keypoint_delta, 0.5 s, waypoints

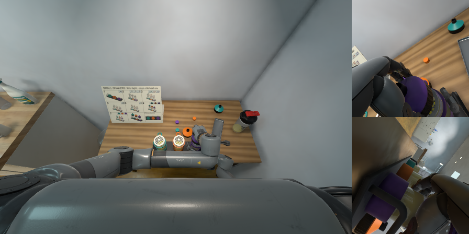R 128 775 275, -37 13 92, -93 0 -38, 87, tips 17 -5 124, 28 98 125, 6 99 125, -17 99 121. L 135 647 260, -1 100 0, 16 0 -99, 69, tips 17 -7 124, 28 -92 125, 6 -94 125, -14 -43 56. Base. Head 0 58. Camera 1651, 0 85 53, 100 0 0

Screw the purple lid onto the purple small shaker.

R495503510501500500501500500t500500500i500498500m500499500r500499500 L500500499497500516503499487t503468495i499516500m500517498r500500500 B500500500
